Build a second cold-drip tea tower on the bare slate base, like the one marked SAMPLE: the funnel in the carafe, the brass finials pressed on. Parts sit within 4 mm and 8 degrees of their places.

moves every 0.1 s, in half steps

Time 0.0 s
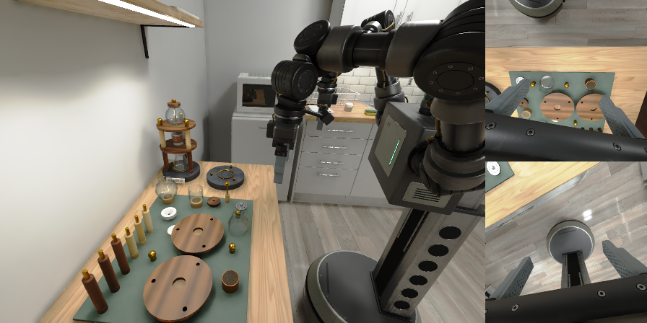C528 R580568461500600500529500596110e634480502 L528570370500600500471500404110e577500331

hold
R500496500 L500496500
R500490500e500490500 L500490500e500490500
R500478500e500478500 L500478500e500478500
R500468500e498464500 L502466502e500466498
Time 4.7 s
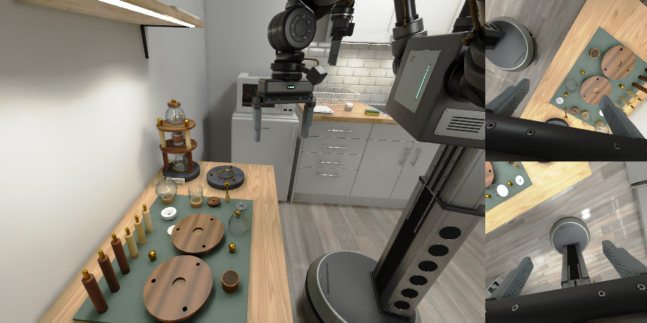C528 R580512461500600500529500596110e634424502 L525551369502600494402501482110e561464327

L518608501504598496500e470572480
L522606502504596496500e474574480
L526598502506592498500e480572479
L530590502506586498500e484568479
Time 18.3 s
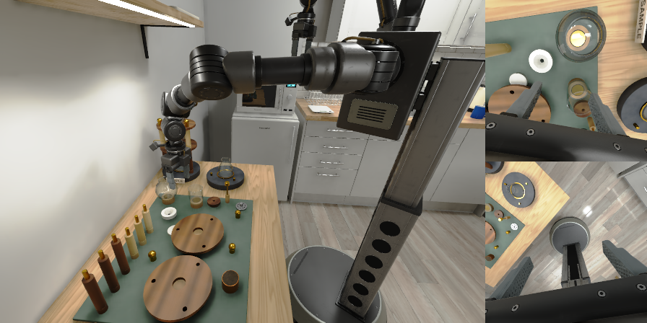C528 R561512499500600500561500579110e625424518 L443619421500600500543500590075e482517387

L454570431500518500500
L458582453500516502500
L470576474500510502500e513578537
L483556491e513566533
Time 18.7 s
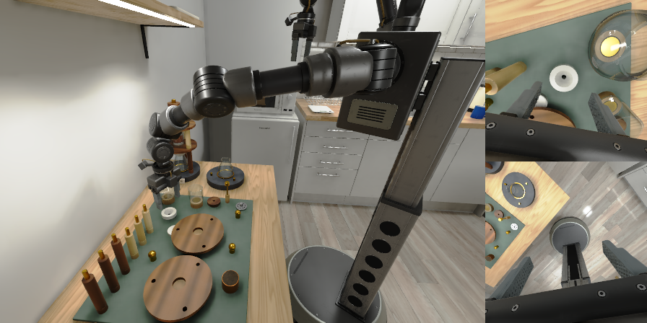C528 R560512499500600500561500579110e625424518 L435634410500600500552500585075e484529391

L494530500
L498512500
hold
L500500500500502500500
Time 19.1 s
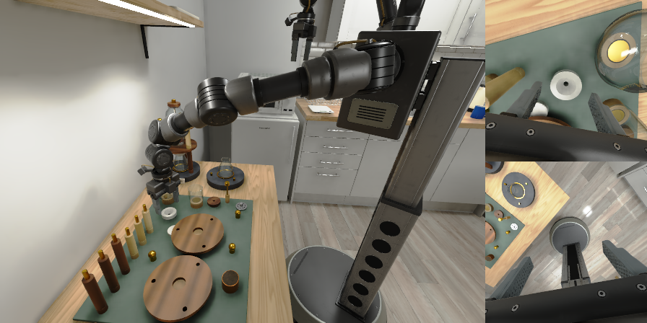C528 R561512499500600500561500579110e625424518 L434637410500600500552500585075e485534394

hold
hold
hold
L502512500
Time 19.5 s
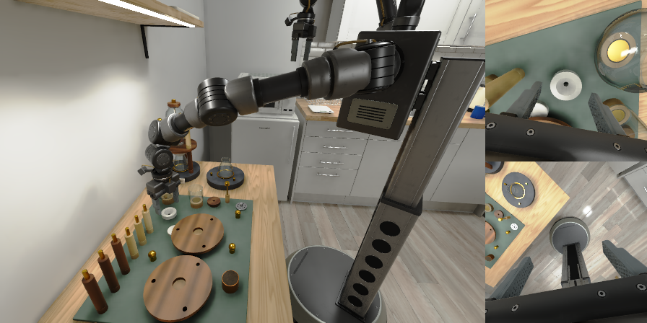C528 R560512499500600500561500579110e625424518 L434638410500600500553500585075e485534394

L502526500500498500500
L502536500
L500534500
L500526500
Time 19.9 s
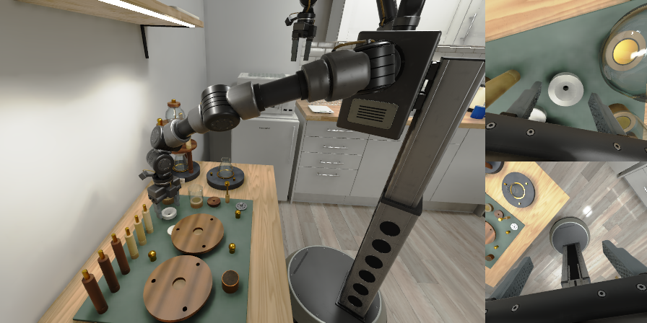C528 R560512499500600500561500579110e625424518 L434643410500600500552500585075e487539397

L500520500500500500477
hold
L500506500
hold
